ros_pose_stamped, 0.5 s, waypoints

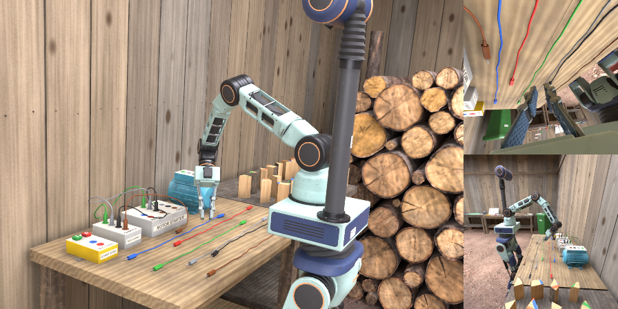R 448 -60 100, -39 51 -77, -79 -61 -1, 19. Base. Camera -438 1335 646, 49 -85 -19, -86 -51 6
pose: {position: {x: 0.4485, y: -0.0600, z: 0.1004}, orientation: {x: -0.844, y: 0.413, z: 0.305, w: 0.156}}
gripper: {position: 0.0190}
base: {forward: 0.0000, left: 0.0000, turn_left: 0.000}

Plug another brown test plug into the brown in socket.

pose: {position: {x: 0.4664, y: -0.0722, z: 0.0857}, orientation: {x: -0.753, y: 0.564, z: 0.268, w: 0.206}}
base: {forward: 0.0001, left: 0.0001, turn_left: 0.000}
